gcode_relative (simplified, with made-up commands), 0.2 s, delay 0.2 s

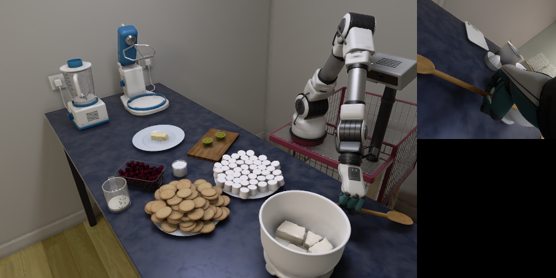R 738 311 71, 17 -7 -98, 74 67 8, 0, tips 17 35 105, 20 55 108, 6 45 63, -10 43 56. Camera 1478 556 739, -56 -65 -51, -74 67 -5

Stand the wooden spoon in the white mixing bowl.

G91 G1 X-0.2 Y0.4 Z2.3
